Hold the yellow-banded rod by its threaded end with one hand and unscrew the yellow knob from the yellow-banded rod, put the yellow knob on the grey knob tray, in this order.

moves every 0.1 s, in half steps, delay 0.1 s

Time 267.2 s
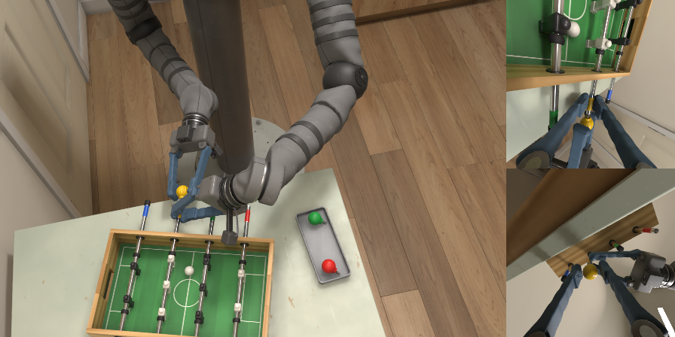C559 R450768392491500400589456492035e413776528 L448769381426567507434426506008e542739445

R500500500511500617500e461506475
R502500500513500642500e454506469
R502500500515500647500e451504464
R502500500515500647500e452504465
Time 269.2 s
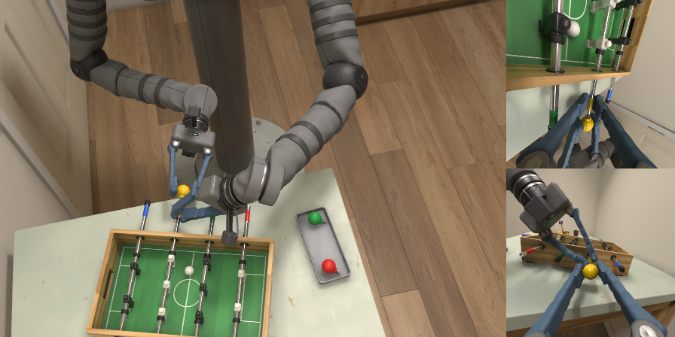C559 R450769392490500400410457509026e381770492 L448769381426567507434426506008e542739445

R502498500511498597500
R502500500505500550500
hold
hold
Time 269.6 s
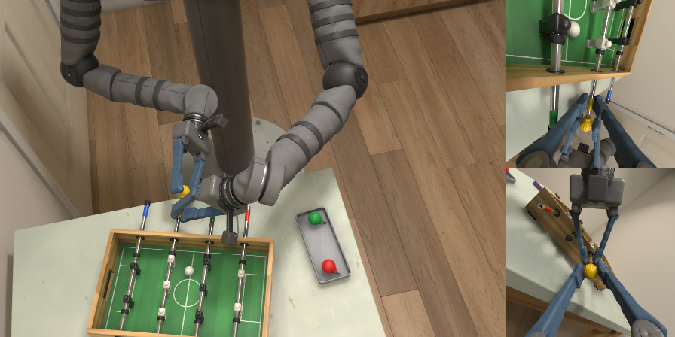C559 R450769392491500400455411505026e378766485 L448769381426567507434426506008e542739445

hold
R502498498497498450510
R502498498492498400500
R502500500488498362500e521526552
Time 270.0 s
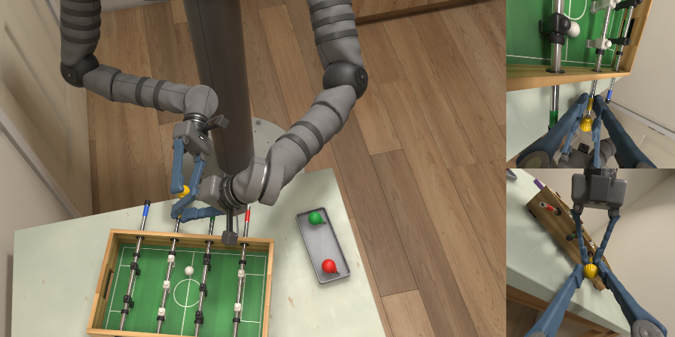C559 R450769392491500400451413505026e378766486 L448769381426567507434426506008e542739445

R500502502485500353500e525526555
R498502502486500351500
R500500502485500353500
R500500500485500353500
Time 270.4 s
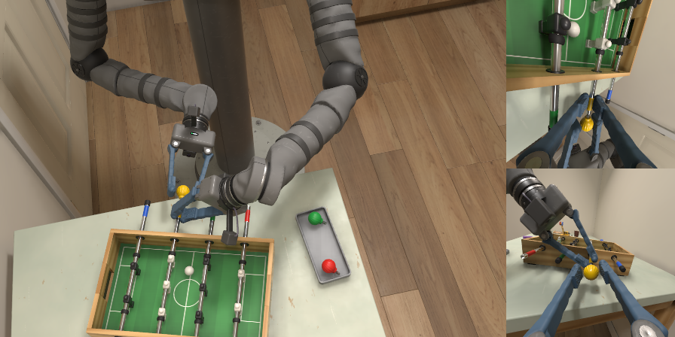C559 R450768392491500400402480509036e382771495 L448769381426567507434426506008e542739445

R500500500485500353500e535518553
R498500500485500353500e536516551
R498500502485500353500e538514549
R500500500485500353500e542512550
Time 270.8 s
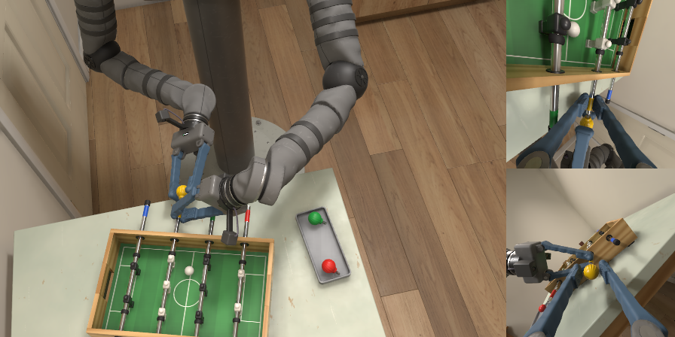C559 R450768392491500400424565507036e388774505 L448769381426567507434426506008e542739445

R500502500485500353500e544510549
R500502500485500353500e545508547
R500502502485500353500e545506545
R500500502485500353500e546504543
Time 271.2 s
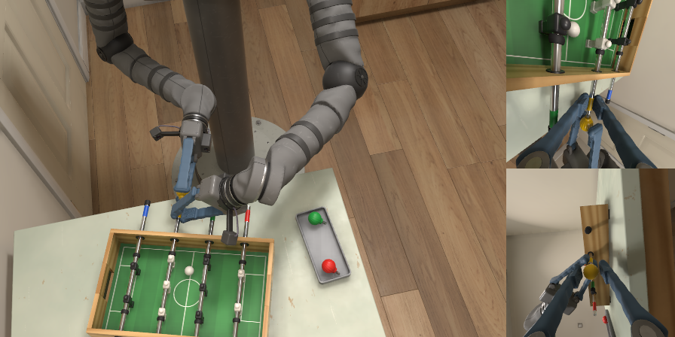C559 R450768392491500400503600500036e395776514 L448769381426567507434426506008e542739445

R500500500485500353500e548502541
R500500500485500353500e549500539
R500500500485500353500e547498537
R500500500485500353500e546496535
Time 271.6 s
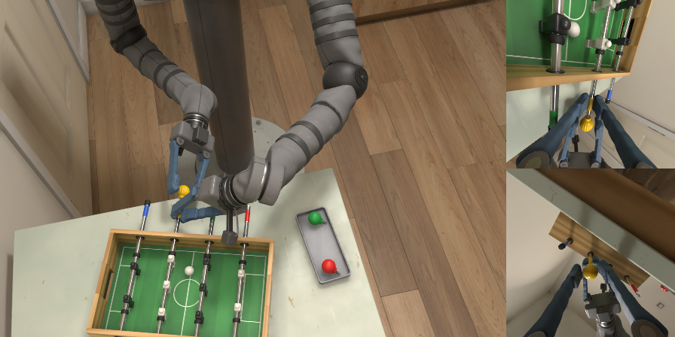C559 R450768392491500400580560493036e403777521 L448769381426567507434426506008e542739445

R500500500486500351500e546496533
R500500500486500351500e546494531
R500500500485500353500e545492528
R500500500485500353500e543492526
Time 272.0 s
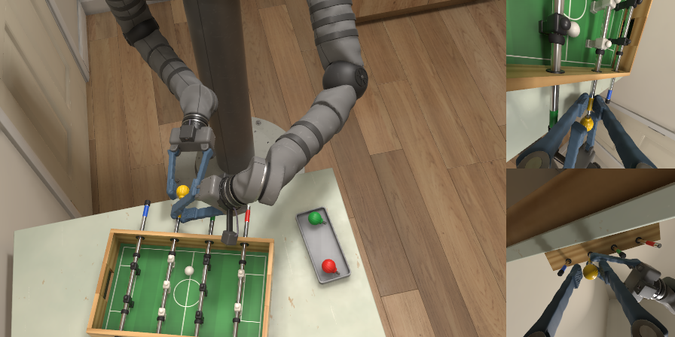C559 R450769392491500400596475491036e412776527 L448769381426567507434426506008e542739445

R500500500488500370465e527494516
R500500500496500452500e498500500
R498500500504500548500
R500500500511500617500
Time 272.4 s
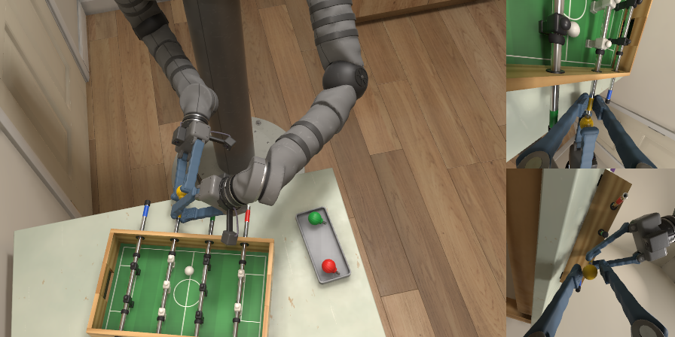C559 R450768392491500400554416495036e417775530 L448769381426567507434426506008e542739445

R500500500513500642500
R500500500515500647500e454506469
R500500500515500647500e450506466
R500500500515500647500e451504462
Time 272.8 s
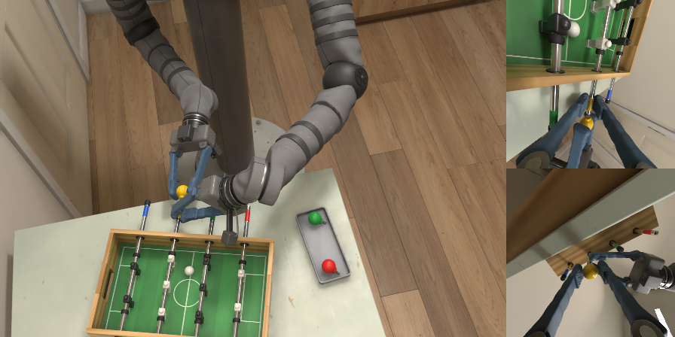C559 R450769392491500400597478491027e410777526 L448769381426567507434426506008e542739445

R500500500515500647500e453502461
R500500500515500647500e454500459
R500500498515500647500e454498457
R500500498515500647500e455496455
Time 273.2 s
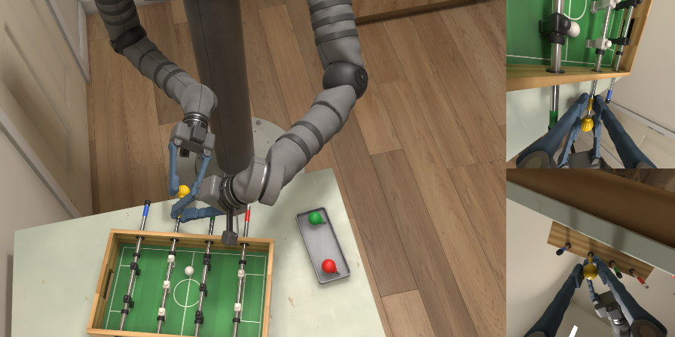C559 R450769392491500400578562493026e401777519 L448769381426567507434426506008e542739445

R500500498515498647500e453494455
R500500498515498647500e453492453
R500500498515498647500e456490451
R500498500514500649500e458488448
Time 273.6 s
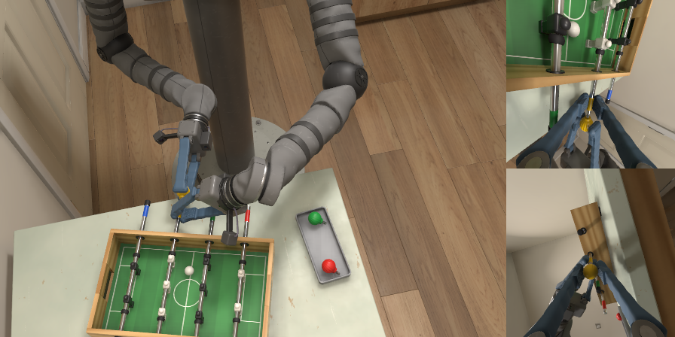C559 R450769392491500400500600500026e393776512 L448769381426567507434426506008e542739445

R500500500514500649500e461486446
R500500500515500647500e463484447
R500500498515500647500e465482445
R500498500515500647500e467480446
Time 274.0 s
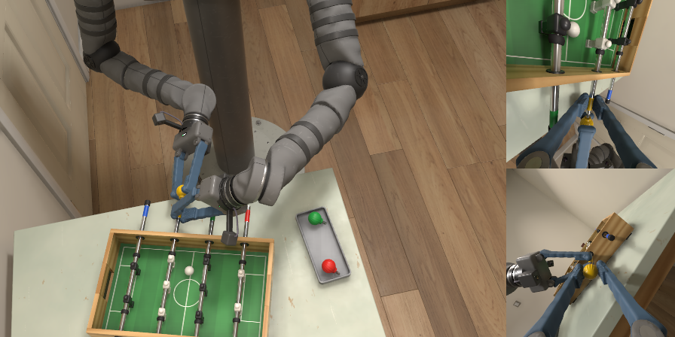C559 R450769392491500400422562507026e386774503 L448769381426567507434426506008e542739445

R500498502515500647500e467478446
R501498504515500647500e469476446
R501500504515500647500
R501500504515500647500
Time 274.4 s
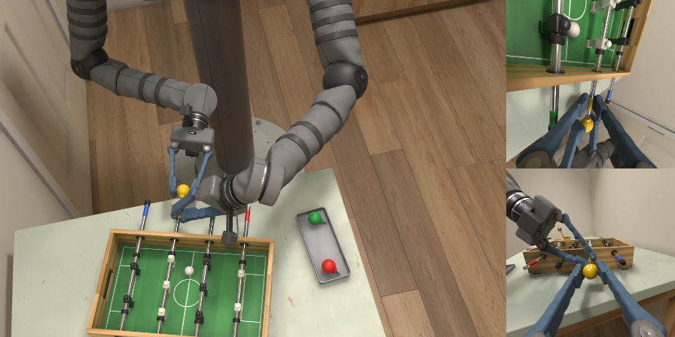C559 R450769392491500400403478509026e381770493 L448769381426567507434426506008e542739445

R501500504514500638500
R500500502511500599500
hold
hold
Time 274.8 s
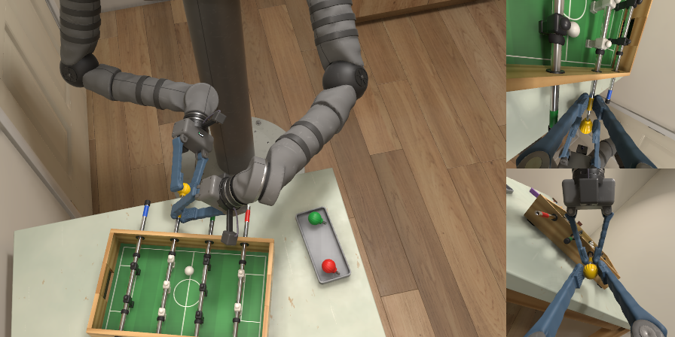C559 R450768393491500400450413505026e377766485 L448769381426567507434426506008e542739445

hold
hold
L500500500
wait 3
R515494518502498498500 L500500500500500500521
R534486532505494495500
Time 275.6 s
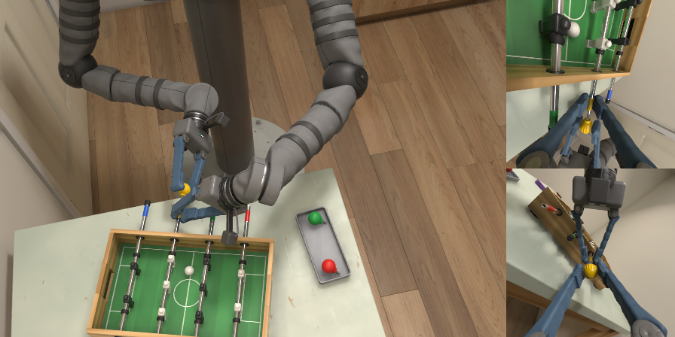C559 R450768393491500400456411504026e377765484 L448769381426567507434426506008e542739445

R564478535511486488500
R585476523516478481500
R594476509522474476500
R593480498524470475500 L500496498
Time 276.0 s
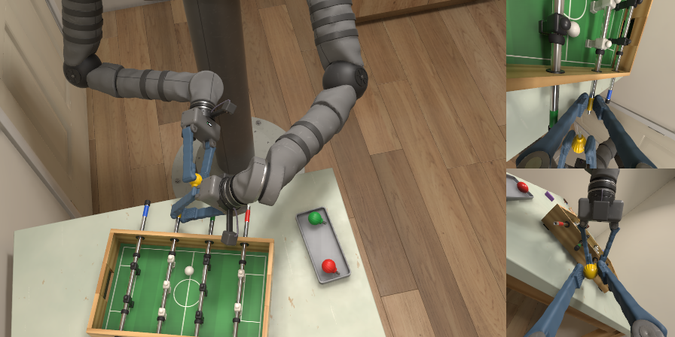C559 R459766398498506400450413496026e380767485 L448769381426567507433426506017e542739445

R586484490526470475500 L509480496
R582486483528470475500 L517458489
R580488479530472476500 L525430479
R579490475531472478500 L527408469
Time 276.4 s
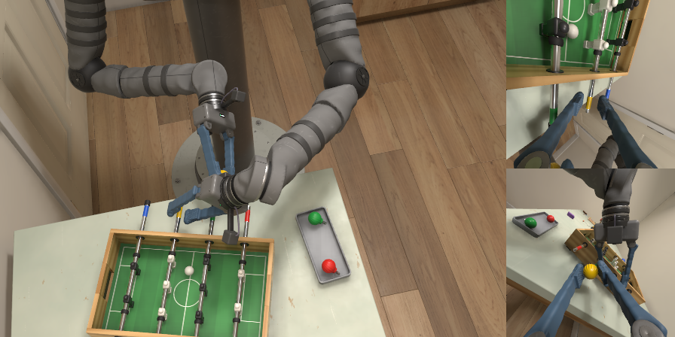C559 R475763397516520403441424474026e384765479 L449766380426567507433426506030e543737445

R578492470533474481500 L525396462
R579492468535474481500 L521394460
R579494466537476482500 L518394457
R576496464536478484500 L514394456e486428462
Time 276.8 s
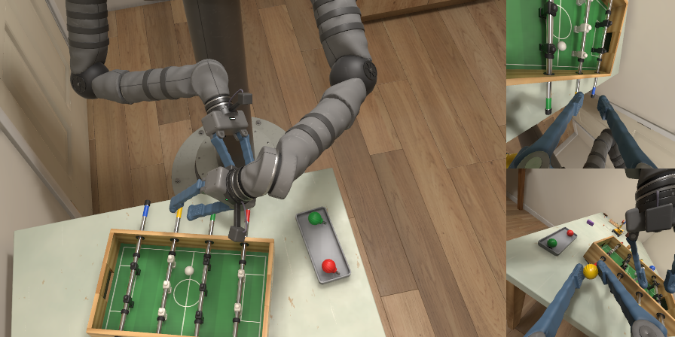C559 R489761392534535413438439451026e389761471 L454750374426567507433426506030e544727439

R576498462538480484500 L512394454e479424465
R573498457540480486500 L510394453
R576500453541482489500 L509394451
R575502449543482491500 L509396451
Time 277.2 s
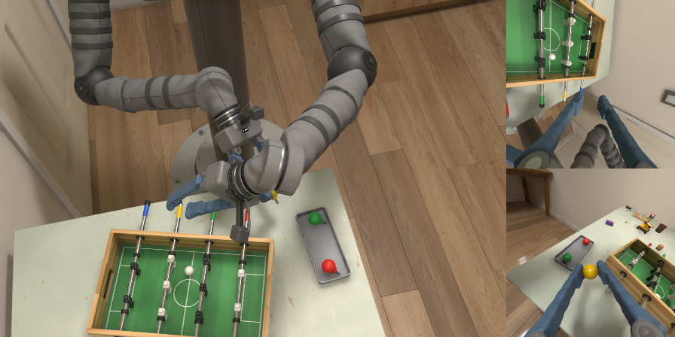C559 R503761385548549428440458432026e396753460 L456731367426567507434425506030e541714432

R576504443545486492500 L506404454
R577506439544488493500 L507414461
R575512439542490495500 L505432468
R568518441535492498500 L504448474
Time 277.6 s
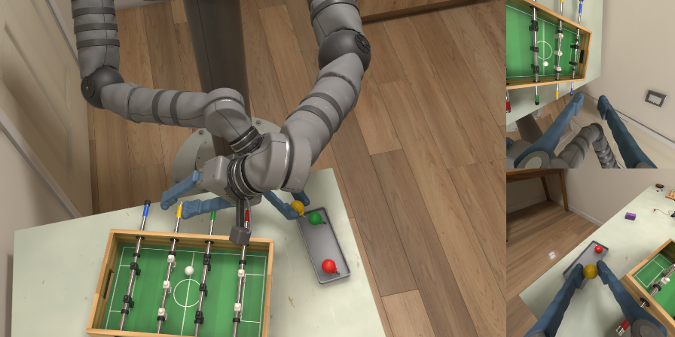C559 R516761376557563448445482418026e407740448 L457714358426567508434425506030e535697427

R551526454527496498500 L502470484
R536530467518498500500
R518524482510500500500
hold
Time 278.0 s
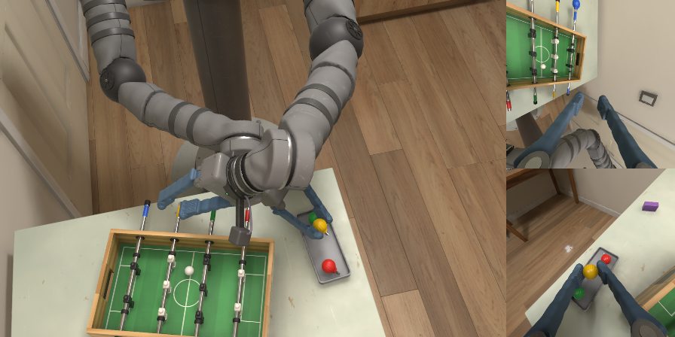C559 R527765368560571463449498414026e422728443 L458707355426567507434426506030e531689426

hold
hold
L500500500
hold
hold
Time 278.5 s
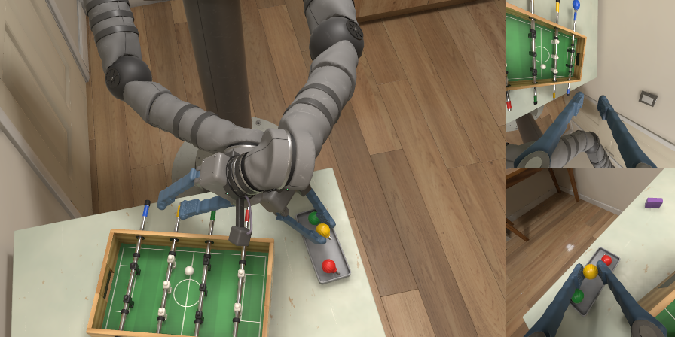C559 R528766366560572464449500414026e424727443 L458707355426567507434426506030e532689426

R502514498502502500500
R505530497502506500500e504494499
R507544495500508500500e507494497
R508548493500510500500e508498502
R505546495
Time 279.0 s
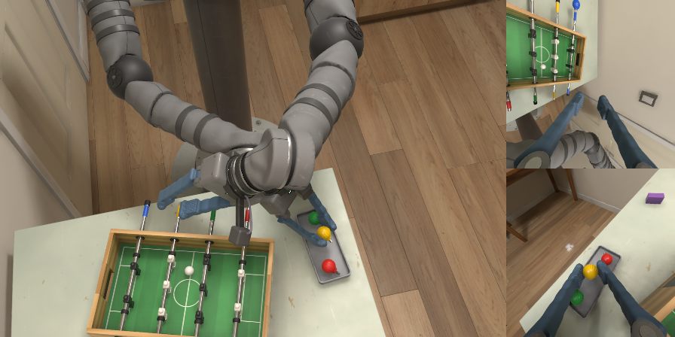C559 R528770366559572463446500416026e425727442 L458707355426567507433426506030e532689426

R504540499500504500500
R502528500
R500520500
R500510500
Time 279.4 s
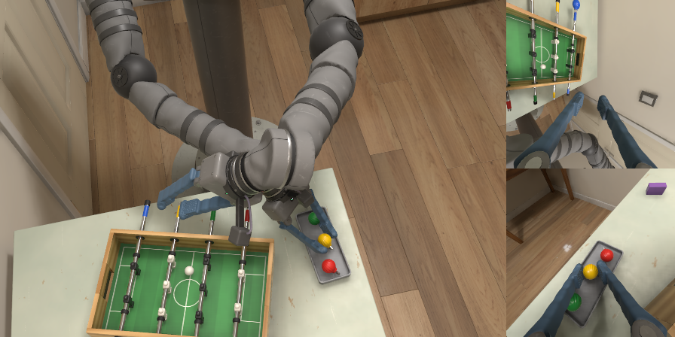C559 R529778365557572461444500417026e427728444 L458707355426567507433426506030e532689426

hold
R500502500
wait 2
R500500500500500500510
R500500500500500500507
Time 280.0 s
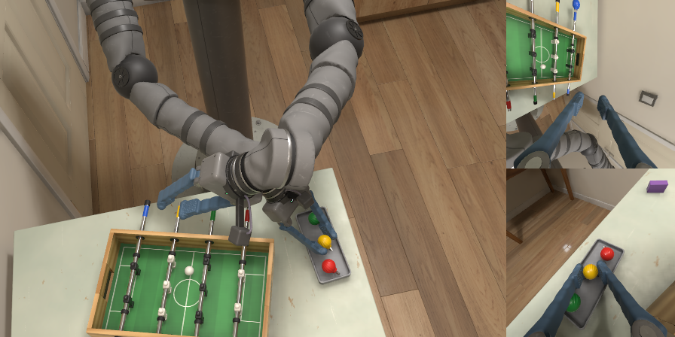C559 R529779365557572461444500417026e427728444 L458707355426567507434426506030e532689426

hold
hold
R500498500
R500486500
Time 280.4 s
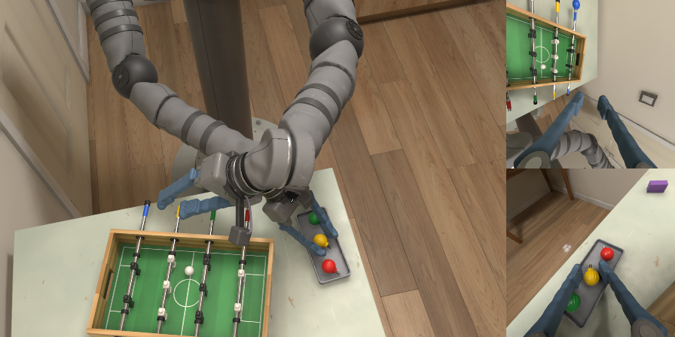C559 R529779365557572461444500417033e427728444 L458707355426567507434426506030e532689426

R498468502
R493442505
R488424508500500500517
R481408512
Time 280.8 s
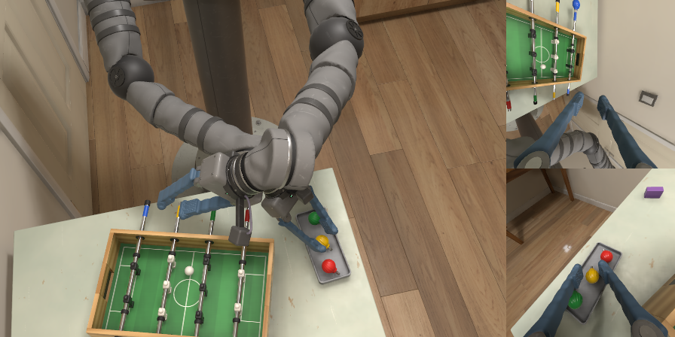C559 R529773366557572461444500417033e425727443 L458707355426567507434426506030e532689426

R474404517
R473406519
R473418519
R478434516
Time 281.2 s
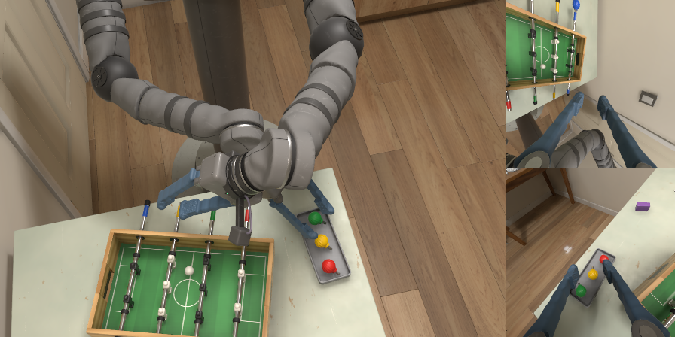C559 R524756369557572460443500418050e418724439 L458707355426567507434426506030e532689426

R481450512
R490470508
hold
R500498500
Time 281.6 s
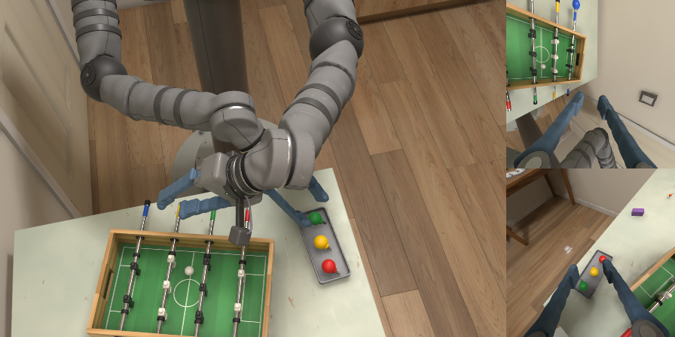C559 R521748371557572461444500417050e414721437 L458707355426567507434426506030e532689426

hold
hold
hold
hold
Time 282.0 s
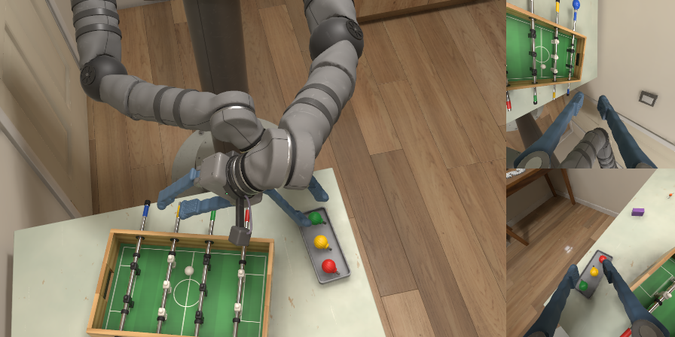C559 R521748371557572461444500417050e414720437 L458707355426567507434426506030e532689426

hold
hold
hold
hold
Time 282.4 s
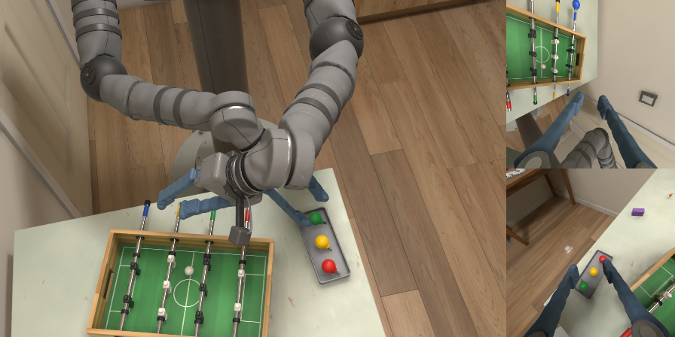C559 R521748371557572461444500417050e414720437 L458707355426567507434426506030e532689426

hold
hold
hold
hold
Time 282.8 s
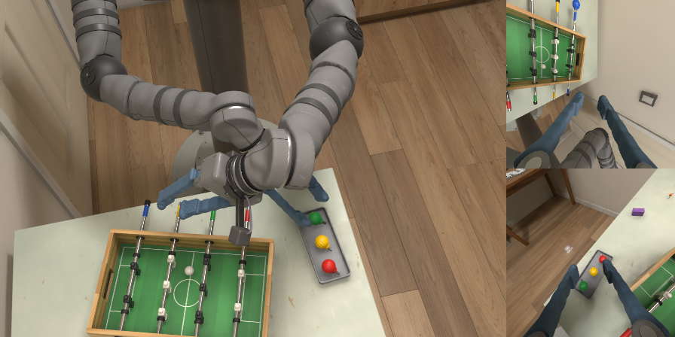C559 R521748371557572461444500417050e414720437 L458707355426567507434426506030e532689426

hold
hold
hold
hold
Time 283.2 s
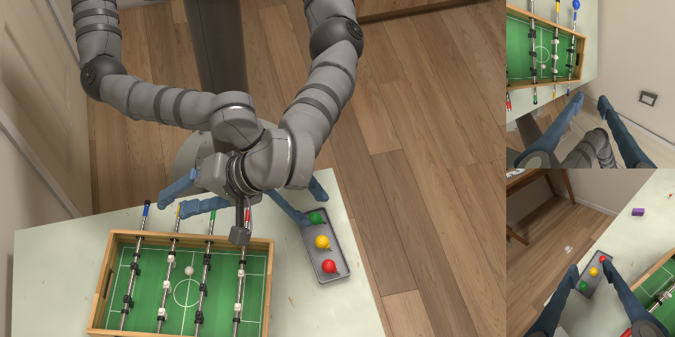C559 R521748371557572461444500417050e414720437 L458707355426567507434426506030e532689426

done
